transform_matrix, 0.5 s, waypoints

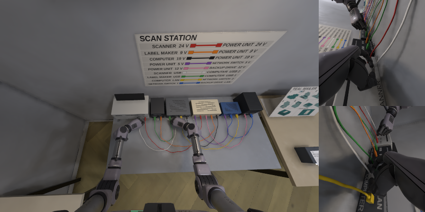R 489 -140 38, 68 4 -74, 9 99 14, 5, tips 15 33 108, 22 59 110, 5 46 62, -12 44 56, -28 41 51. L 476 175 38, 67 1 -74, -16 98 -14, 5, tips 16 -32 108, 22 -58 109, 5 -46 62, -12 -43 56, -28 -40 51. Base. Head 0 66. Camera 219 0 934, 41 0 -91, 0 -100 0
right matrix: -0.731 0.091 0.676 0.489 0.163 0.986 0.043 -0.140 -0.662 0.142 -0.736 0.038; gripper: 0.005; thumb: 0.015 0.033 0.108; index: 0.022 0.059 0.110; middle: 0.005 0.046 0.062; ring: -0.012 0.044 0.056; little: -0.028 0.041 0.051
left matrix: -0.726 -0.164 0.668 0.476 -0.214 0.977 0.008 0.175 -0.654 -0.137 -0.744 0.038; gripper: 0.005; thumb: 0.016 -0.032 0.108; index: 0.022 -0.058 0.109; middle: 0.005 -0.046 0.062; ring: -0.012 -0.043 0.056; little: -0.028 -0.040 0.051
base: 0.000 0.000 0.000
head: -0.002 1.152

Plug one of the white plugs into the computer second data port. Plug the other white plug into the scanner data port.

right matrix: -0.731 0.091 0.677 0.503 0.163 0.986 0.043 -0.140 -0.663 0.142 -0.735 0.040; gripper: 0.000; thumb: 0.019 0.048 0.101; index: 0.021 0.042 0.099; middle: 0.005 0.045 0.062; ring: -0.012 0.043 0.056
left matrix: -0.725 -0.164 0.669 0.490 -0.214 0.977 0.008 0.176 -0.654 -0.137 -0.744 0.040; gripper: 0.000; thumb: 0.018 -0.047 0.101; index: 0.021 -0.043 0.099; little: -0.028 -0.041 0.050
